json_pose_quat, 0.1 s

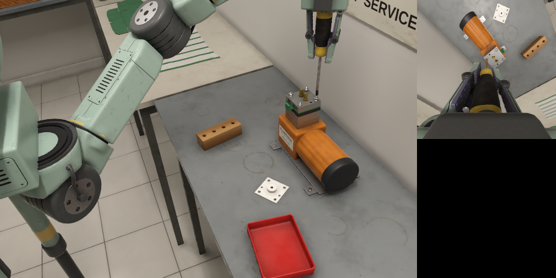R 799 48 282, 0 0 -100, -76 65 0, 24. Base. Camera 375 -552 665, 19 74 -64, 93 -34 -11
{"arm": {"position": [0.799, 0.048, 0.282], "rotation": [0.002, -0.416, 0.909, 0.001], "gripper": 0.024}, "base": [0.000, 0.000, 0.000]}

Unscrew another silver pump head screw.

{"arm": {"position": [0.799, 0.047, 0.279], "rotation": [0.002, -0.210, 0.978, 0.000], "gripper": 0.000}}
